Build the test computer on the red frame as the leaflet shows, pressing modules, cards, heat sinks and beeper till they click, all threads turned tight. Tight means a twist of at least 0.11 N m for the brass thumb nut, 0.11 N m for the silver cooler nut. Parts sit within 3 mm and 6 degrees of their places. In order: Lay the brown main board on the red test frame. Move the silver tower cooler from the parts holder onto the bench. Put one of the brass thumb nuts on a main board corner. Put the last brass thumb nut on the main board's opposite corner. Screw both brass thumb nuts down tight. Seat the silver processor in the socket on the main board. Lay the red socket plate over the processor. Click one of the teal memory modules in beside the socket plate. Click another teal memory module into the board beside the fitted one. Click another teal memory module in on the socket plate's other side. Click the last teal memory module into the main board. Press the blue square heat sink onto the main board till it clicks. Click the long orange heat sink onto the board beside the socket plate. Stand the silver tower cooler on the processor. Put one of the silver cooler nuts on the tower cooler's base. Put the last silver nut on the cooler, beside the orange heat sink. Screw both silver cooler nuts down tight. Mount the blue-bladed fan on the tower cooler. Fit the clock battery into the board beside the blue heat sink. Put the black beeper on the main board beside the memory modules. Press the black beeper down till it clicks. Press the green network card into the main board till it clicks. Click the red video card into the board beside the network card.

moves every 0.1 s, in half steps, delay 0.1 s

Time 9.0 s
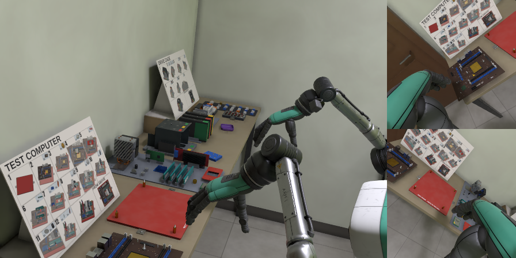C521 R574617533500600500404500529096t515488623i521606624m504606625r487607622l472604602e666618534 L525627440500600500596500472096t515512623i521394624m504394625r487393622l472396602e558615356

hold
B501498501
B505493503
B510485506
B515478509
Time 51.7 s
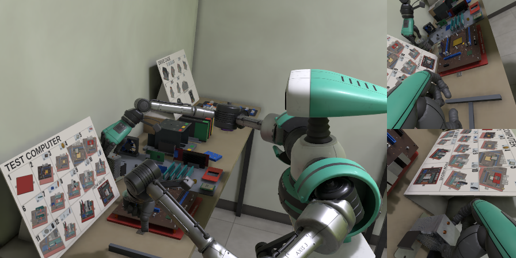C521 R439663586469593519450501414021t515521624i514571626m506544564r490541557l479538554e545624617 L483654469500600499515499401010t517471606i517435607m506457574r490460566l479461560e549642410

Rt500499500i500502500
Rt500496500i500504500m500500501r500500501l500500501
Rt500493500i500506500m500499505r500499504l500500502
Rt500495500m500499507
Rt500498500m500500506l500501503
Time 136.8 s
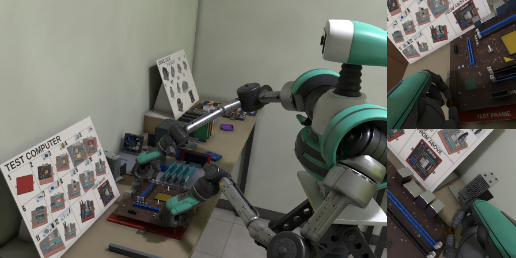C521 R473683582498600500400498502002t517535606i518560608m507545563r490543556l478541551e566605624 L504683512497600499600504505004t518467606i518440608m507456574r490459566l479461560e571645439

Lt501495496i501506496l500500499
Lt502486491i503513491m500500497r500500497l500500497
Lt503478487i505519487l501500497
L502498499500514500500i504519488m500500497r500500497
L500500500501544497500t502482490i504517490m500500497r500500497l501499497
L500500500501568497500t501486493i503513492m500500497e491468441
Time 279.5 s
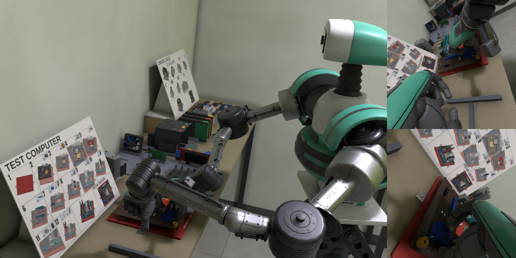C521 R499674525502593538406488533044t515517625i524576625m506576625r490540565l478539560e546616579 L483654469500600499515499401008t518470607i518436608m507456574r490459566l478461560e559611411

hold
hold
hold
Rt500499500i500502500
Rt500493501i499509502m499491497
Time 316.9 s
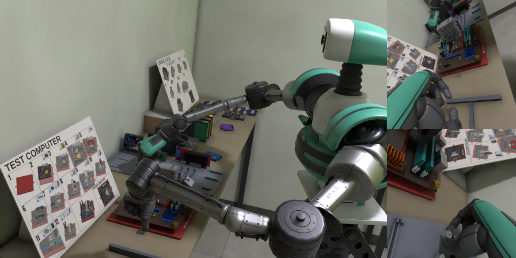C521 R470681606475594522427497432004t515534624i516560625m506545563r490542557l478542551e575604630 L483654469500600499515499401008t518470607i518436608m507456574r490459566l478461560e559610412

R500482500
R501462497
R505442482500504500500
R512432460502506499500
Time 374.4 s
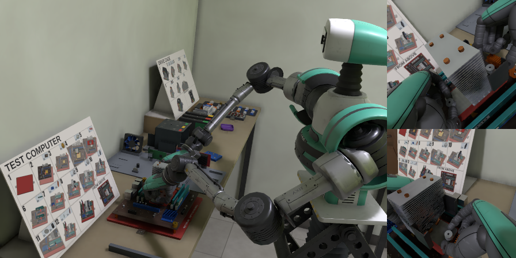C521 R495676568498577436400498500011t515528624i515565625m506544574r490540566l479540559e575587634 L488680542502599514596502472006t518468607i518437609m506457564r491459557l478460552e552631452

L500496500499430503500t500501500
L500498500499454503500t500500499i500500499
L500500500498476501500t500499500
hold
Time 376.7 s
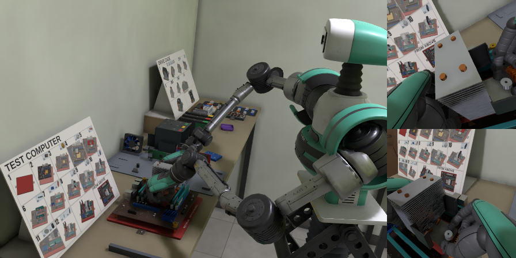C521 R495676568498577436400498500011t515528624i515565625m506544574r490540566l479540559e575587634 L488680541502599513594502465002t519466607i518440608m507457569r490460561l479461555e552632453

L499498503500576500500
L501498502500564500500m500500497r500499497l500499498
L501498502502546499500
L501498502503522501500m500500497l500499498
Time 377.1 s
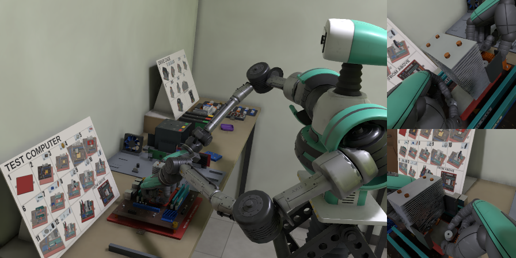C521 R495676568498577436400498500011t515528624i515565625m506544574r490540566l479540559e575588634 L487680541508599511572502430002t520466607i518440608m507457566r490459558l479460553e549627450

Lt501477484r499499498l500499498
hold
Lm500499499r499499499l500499499
Lt500486492i503514492
L501498502500496500500t500499499i500502499m500500501r500500501l500500501e497494499
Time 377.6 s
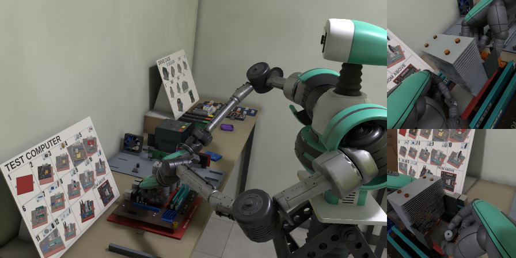C521 R495676568498577436400498500011t515528624i515565625m506544574r490540566l479540559e575587634 L487680541507599512571503430003t520466607i519440608m507456563r490458556l478458551e549627449

L504498502499478498500t500501500i499499500m500501501
L506500501499446498500t500502500i498498500
L503500501498422501500t500502501i499498500
L502498499499412503500t500502500
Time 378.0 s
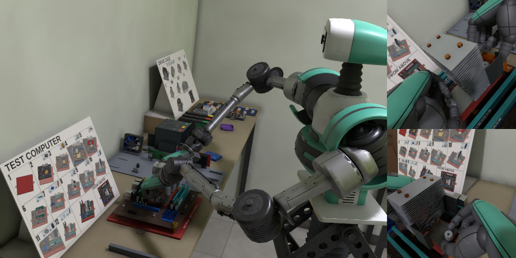C521 R495676568498577436400498500011t515528624i515565625m506544574r490540566l479540559e575587634 L488680542504599513591502458005t519468607i518438609m507457564r490458557l478458552e551629451

L501498497499422503500t500501500
L499500498498442501500
L499500498498464501500
Li500499499m500500503r500500502l500500501
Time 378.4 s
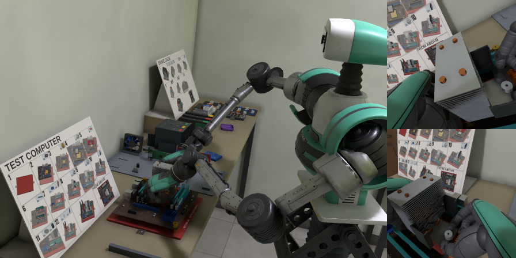C521 R495676568498577436400498500011t515528624i515565625m506544574r490540566l479540559e575587634 L488680542497599514600503498007t519469607i518437609m507457564r490458557l478458552e554634459

Lt499500499i500500499m500500506r500501504l501503503
Lm500500506l501502504
Lt498500500m500500506r500502504l500501502
Lt499495500i501505500m500500505r500500506l501500505
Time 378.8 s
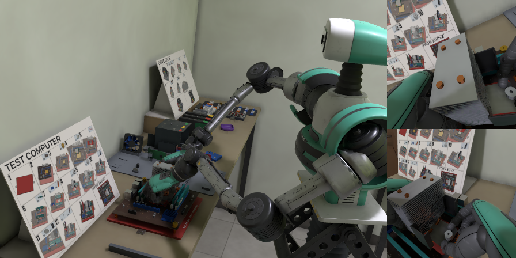C521 R495676568498577436400498500011t515528624i515565625m506544574r490540566l479540559e575587634 L488680541496599513600503502007t519469606i518437608m507457570r490460561l478461555e554634459

hold
Lt500499500i501505500l501500503
Lt501494496i501507496m500499499r500500499
Lt502484491i503515490m500500497r500500497l500500497
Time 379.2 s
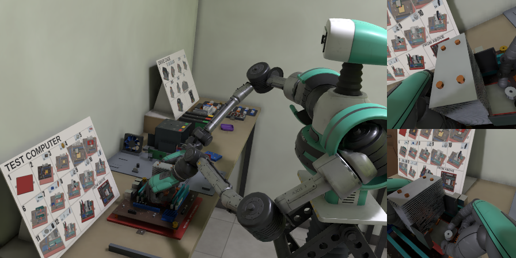C521 R495676568498577436400498500011t516528624i515565625m506544574r490540566l479540559e575587634 L488680541496599513600503502003t518467606i518441608m507456573r490460565l479461559e554634459

Lt503477485i505521484m500500497
L501498502500514500500m500500497r500500497
L500500500500546500500t503476485i505522485m500500497r500500497l501499498e489486462
L498500501502572499500m500500497l501499498
L499500503502582499500m500500497r500500497l501499498
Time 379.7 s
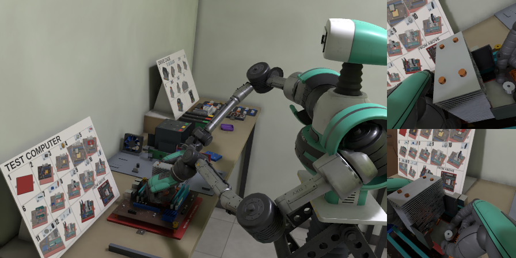C521 R495676568498577436400498500011t515528624i515565625m506544574r490540566l479540559e575587634 L488680541500599513598503479002t519466607i518440608m507457570r490460562l479460556e552631453

L499500503500576500500i505522484m500500497l500500498
L501500502500564500500m500500497r500499497l500500498
L501500502500546500500
L501500502500522500500t501477484m500500497r500499498l500499498
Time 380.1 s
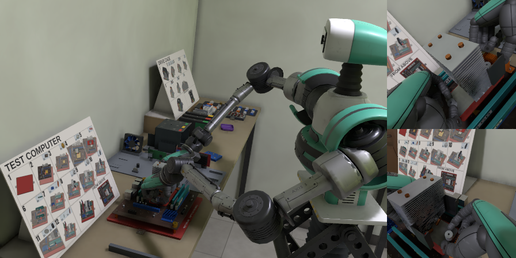C521 R495676568498577436400498500011t515528624i515565625m506544574r490540566l479540559e575587634 L487680541507599512575502434002t519466607i518440608m507456566r490459559l479460553e548626449

hold
hold
L504500502500496500500t500481488i504519488m500499499r500499499
L504500502500488500500t500492496i502508496m500499500
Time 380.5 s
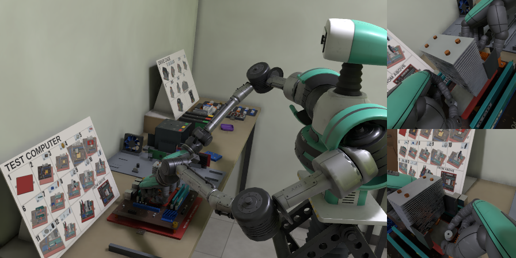C521 R495676568498577436400498500011t515528624i515565625m506544574r490540566l479540559e575587634 L487680541507599511571503430002t519466607i518440608m507456563r490459557l478459552e548626449

L506500501499458498500t500501500i500500501m500500501r500500501
L506500501499428498500i500499500r500501501
L503500501498414501500t501503500i499498499
L502500499498416501500t501502500e515524543
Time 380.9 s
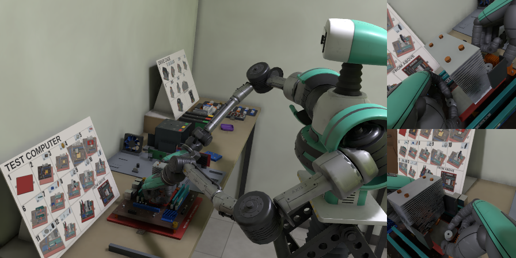C521 R495676568498577436400498500011t515528624i515565625m506544574r490540566l479540559e575587634 L488680542504599513591502460004t519467607i518438609m507456564r490459558l478459552e552631452

L499498498499434503500
L499498498499456503500
L499498498498476501500
L499498498
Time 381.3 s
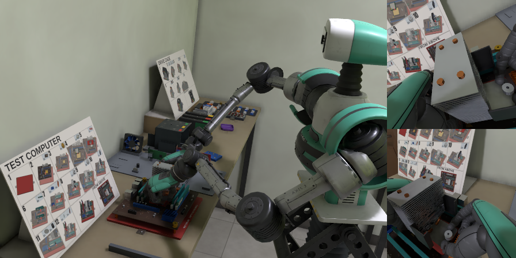C521 R495676568498577436400498500011t515528624i515565625m506544574r490540566l479540559e575587634 L488680542497599513600503501007t520468607i518437608m507456564r490459558l478459552e553633459

hold
Lt499500500m500501504r500500503l500501504
Lt498497500i500503500m499500510r500501508l501502508
Lt498494499i501505500
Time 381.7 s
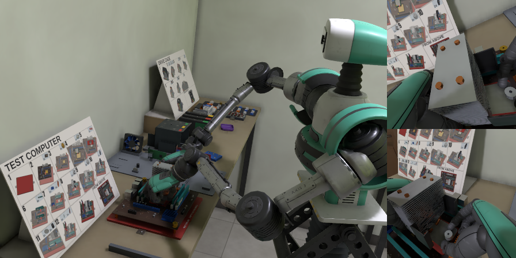C521 R495676568498577436400498500011t515528624i515565625m506544574r490540566l479540559e575587634 L488680542497599513600503502006t519468607i518438608m507457567r490459559l478460554e553633459

Lt499495499i501505500l500501504
Lt500497497i501504497
Lt501488493i502512492m500500498r500499498l500500498
Lt503479487i504519486m500500497r500500497
L500498500500506500500t503477486i505521486m500500497l501499497
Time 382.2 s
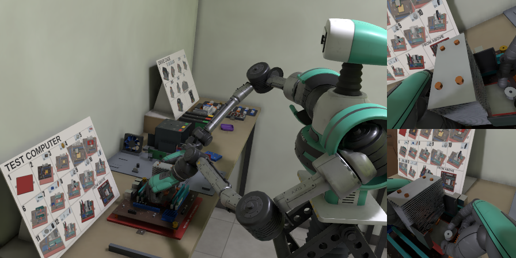C521 R495676568498577436400498500011t515528624i515565625m506544574r490540566l479540559e575587634 L488680542497599513600503502003t518466606i518440608m506456571r490460563l479461557e553633459

L499500498500534500500t503476485m500500497r500500497l501499497
L499500498500564500500t502480488i504519488m500500497
L497500499502578499500t501481488i504518488m500500497r500500497l500500498e482474449
L498500501502580499500t501479486i505520486m500500497r499500497l500500498
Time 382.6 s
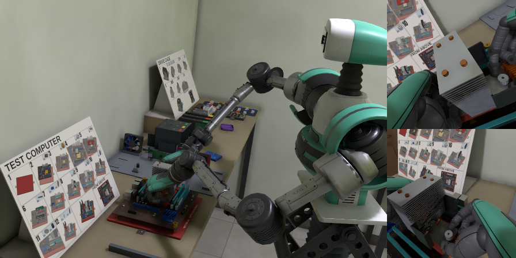C521 R495676568498577436400498500011t515528624i515565625m506544574r490540566l479540559e575587634 L488680541503599513593502463002t520466607i518440608m506456568r491460561l479460555e551630452

L499500503500570500500t501477485i505522485m500500497l500500498
L499500503501554502500m500500497r500499497l500499498
L501500502503532501500m500500497r500499498l500499498
Lt499477484m500499498
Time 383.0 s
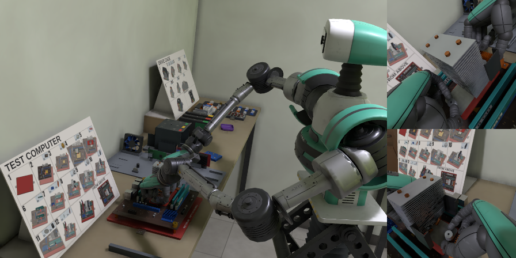C521 R495676568498577436400498500011t515528624i515565625m506544574r490540566l479540559e575588634 L487680541507599511572503430002t521465607i518440608m506456564r490459557l478459552e548626449

hold
Li505522484m500499499r500499499l500499499
Rt500503500i500497500
Rt499505500i500495500
R501498502i500495500
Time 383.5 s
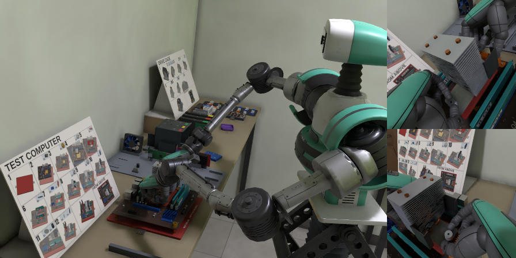C521 R495676568498577436400498500009t515530624i515564626m506544574r490540566l479540559e575588634 L487680541508599512571503430003t521465607i518440608m506455563r490458556l478458551e548625449

Rt500504500i501495500
R502498499t500504500i500499500
R503500493498506501500t501505499i501493498
R504500495498512501500t502516494i503482493m500500497r500501498l500500498
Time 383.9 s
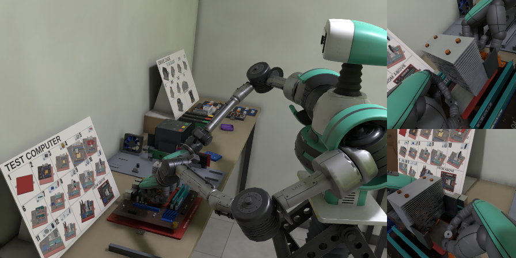C521 R495676567497576436400498502003t515533625i516560626m506544574r490540566l479540559e578590635 L487680541508599512571503430003t521465607i518440608m506455563r490458556l478458551e548625449

R503500505500516500500t503527488i505473487r500500497e557568517 L502500503
R504498509503518501500t503527488i505472486m500500497l501500497
R503498512503520501500i505472486m500500497r500500497
R502502521503522501500i503482490m500500497r500500497l501501498
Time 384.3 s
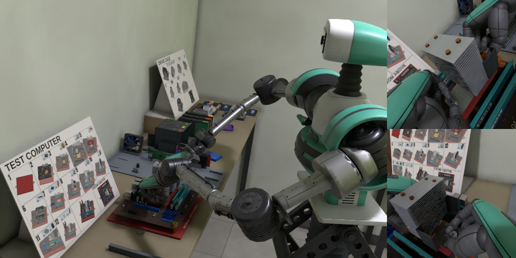C521 R496676566491577437401498512000t518543621i518549622m506544571r490540563l479540556e588602637 L487680541508599512571503430003t521465607i518440608m506455563r490458556l478458551e548626449

R503510512500526500500t500520490i503480489m500500497r500500497l500500498e522524500
R505510511502540499500t496496503i498505503m500500505r500500504l500499504e524534496
R505510511502552499500t496498503i498504503
R507510510500550500500t497500502i499502502
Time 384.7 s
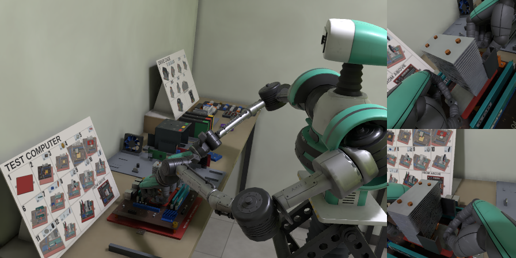C521 R496675566473577442408497539000t517539624i517552624m506544573r490540565l479539558e592609636 L487680541507599512571503430003t521465607i518440608m506455563r490458556l478458551e548625449

R504512509502538499500t498503499i499501500
R503514508501520497500t500515494i501489495m500500498r500501498l500501499
Rt501525488i503480489m500500497r500500497l500500497 Lt498478484i505523483r499499500
R504512509t502529485i505475486m500500497r500500497l501500497
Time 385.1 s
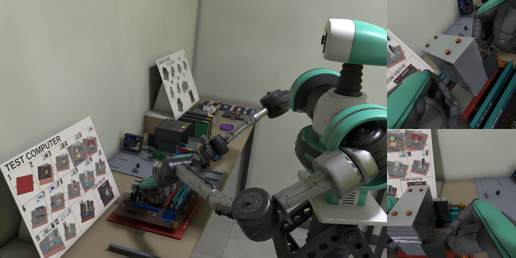C521 R495675567463576446416497554000t517541624i517551624m506544573r490540565l479539558e593613635 L487680541508599512571503430003t521465607i518440608m506455563r490458556l478458551e548625449

Rm500500497r500500497l501501498
R499500503500500500500m500500497r500500497l501501498
Rm500500497r500500497l500500498
Rm500500497r500500497l500500498
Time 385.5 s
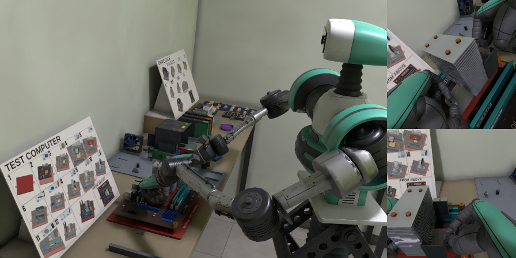C521 R495674567463576446416497554000t517543623i517551624m506544568r490540561l479540555e593613635 L487680541508599512571503430003t521465607i518440608m506455563r489457556l478458551e548625449

Rm500500497l500500498
R501500502500500500500m500500497r500501497l500501498
Rm500500497l500501498
Rt502526486i505476486
Rt502525486i505477486m500501498r500501499l500501499
hold
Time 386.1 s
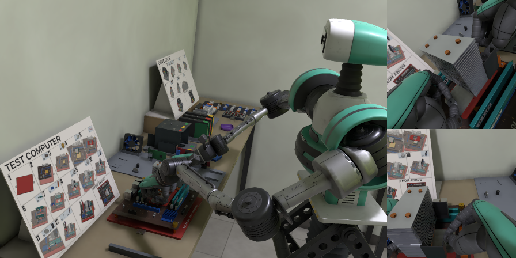C521 R495675567463576446416497554000t517543622i517552624m506545563r490542556l478542551e593613635 L487680541508599512571503430003t521465607i518440608m506455563r489457556l478458551e548625449

Rt502524486i505478487r499501499
Rt502523486r499501499
Rt502522487i505479488r500502499
Rt502522487i505480488r500501500
R503504505502498499500t502516490i504485491m500499501r500500501l500500501
R506510508t499500497i501500499m500501504r500498504l501499504
R507512510502496499500t498485501i499514503m500499509r500499506l501498507
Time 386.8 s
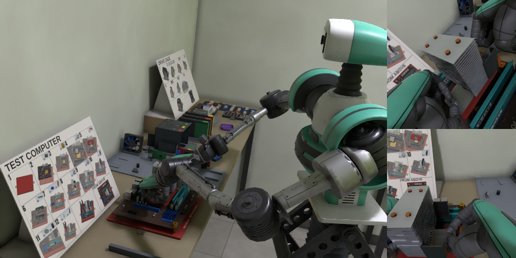C521 R495675567464576446415497553000t517541620i517552622m506545566r490542559l478541554e593613635 L487680541508599512571503430003t521465607i518440608m506455563r489457556l478458551e548625449

R507512510503492498500t498482502i498519504m500499505r500498508l500498504
R502512511502474496500t498484503i497520505m500500503l500500502 Lt497478484
R498514508502452496500t499492502i497519505m500500502l500500502 L501500502
R492500503500448500500t500500501i499505501r500500502
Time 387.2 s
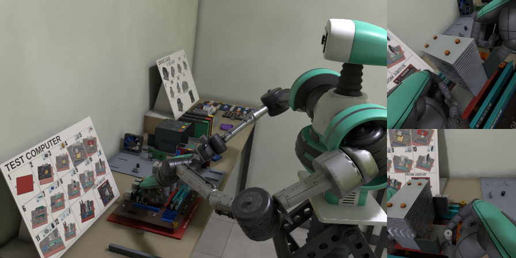C521 R496677568479577440405498530020t514524623i515573628m506544571r490540565l478540558e593609637 L488680541508599512571503430003t519465607i518440608m506455563r489457556l478458551e548625449

R495498503498466501500i500499500m500500502r500500501
R497496502498482501500t500503500i500497499m500500502
R500498500500488500500t500503500l501499501
R500498500500488500500
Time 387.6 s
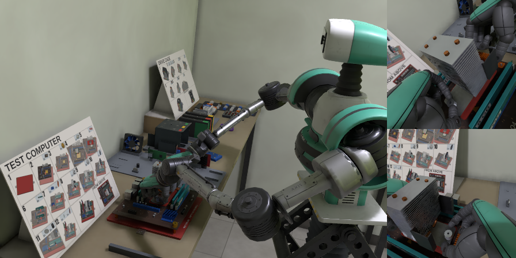C521 R496676568487577437402497517016t515527624i515570627m507544573r490540566l478539559e589604637 L488680541508599512571503430003t519465607i518440608m506455563r489457556l478458551e548625449

R498500501500490500500
R498498501500490500500t500501501
R501500497499490498500
R501500497499490498500
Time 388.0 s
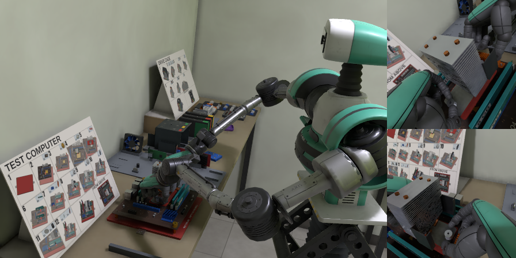C521 R496676568493577436400498509014t515529624i515570627m507544574r490540566l479539560e586600637 L488680541508599512571503430003t519465607i518440608m506455563r489457556l478458551e548625449

R499500491498488501500t500501500
R500502478497488499500t500501500
R501502487499488498500i500499500
R498498511503492501500e445424477
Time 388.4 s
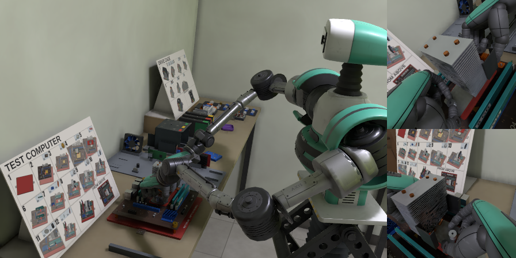C521 R496676566498576435400497500012t515530624i515568627m507544574r490540566l479539560e577591635 L488680541507599511571503430003t518465607i518440608m506455563r489457556l478458551e548625449

R495498521i501499499
Ri500498499
Ri500499499
R502500499i500501500m500499501
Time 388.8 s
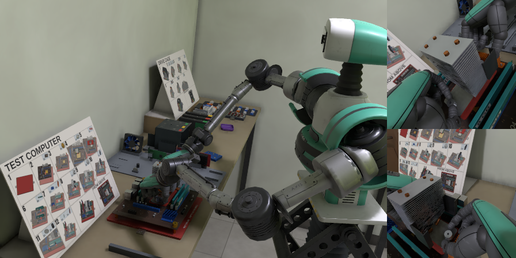C521 R495676568498577436400497500010t515530624i515566626m507544574r490540566l479539560e573585633 L488680541507599512571503430003t518465607i518440608m506455563r489457556l478458551e548625449

Ri500503501
Rt500503500i500501501
R500500500t500504500i500499501
R500500500502500499500t499504500i500497500
R499498498t499504500i500495500
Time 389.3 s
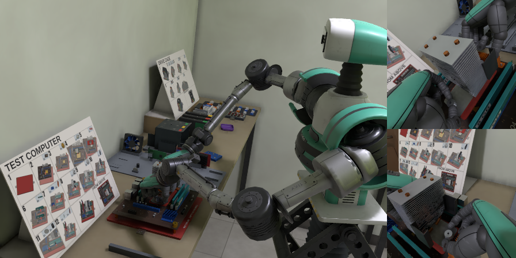C521 R495676568498577436400497500008t515533624i515567627m507543575r490540566l479539560e573584633 L488680541507599512571503430003t518465607i518440608m506455563r489457556l478458551e548625449

R500500490499502498500t500504500i501495500e508520504
R503502476496504501500t500499500e527554515
R503502486497506499500i501496500e548570518
R500498514503510501500i500495500e558564521
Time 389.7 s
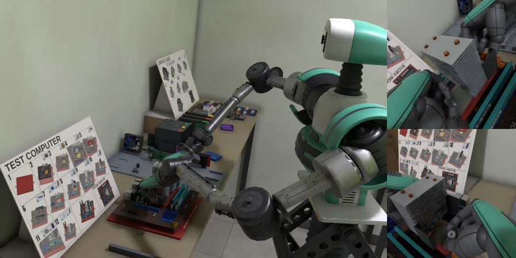C521 R496677565498576435400499502003t516535624i517562627m507543575r490540566l479539560e579593635 L488680541507599512571503430003t518465607i518440608m506455563r489457556l478458551e548626449

R499496520503512501500i500494500e548546513
R500496510501510502500t499502500i500496499e529532504
R501498504501510502500t501511497i502486495m500500498r500500498l500500499
R501500502500510500500t502521492i504476489m500500497r500500497l500500497
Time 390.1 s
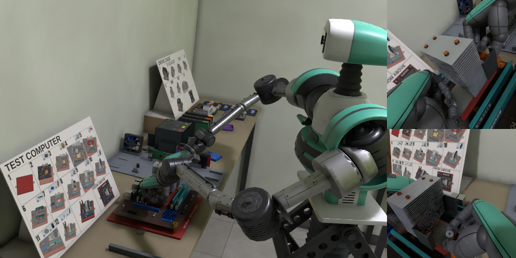C521 R496676568492577437400498510002t515535624i516560627m507543574r490540566l479539559e587601637 L488680541508599512571503430003t518465607i519440608m506455563r489457556l478458551e548625449

R501500502500510500500t503530486i506466482m500500497
R501498504498512501500m500500497r500500497l501501497
R502500506500512500500m500500497r500500497
R504498509500510500500m500500497r500500497l501501498
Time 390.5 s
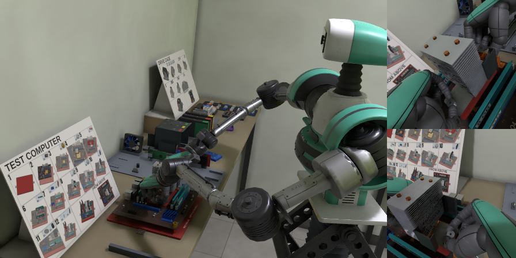C521 R495677567488577437402498517000t517537623i516557626m507543570r490540562l479540556e589606637 L488680541508599512571503430003t518465607i519440608m506455563r489457556l478458551e548625449

R504498509500514500500i506469484m500500497r500500497l500500498 Lt500478485i505523482
R504500509502530499500
R507500510502548499500t501526488i506468484m500500497r500501497l500500498
R508498512501550502500
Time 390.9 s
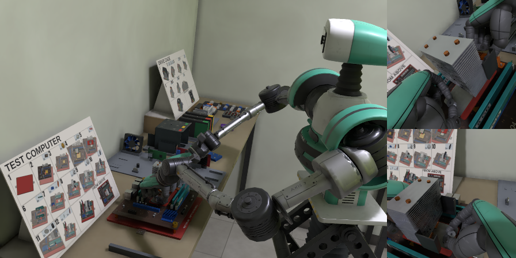C521 R495677566479577440405498532000t519541622i517555625m507543567r490540559l479540554e593612636 L488680541508599512571503430003t518465607i518440608m506455563r489457556l478458551e548625449

R510500515501542502500t498519491m500500497l500501498
R512502514500526500500t498513493i505474485r500501498
Rt497515493i505472485m500501498l500501499
Rt497515492r499501499l500501499
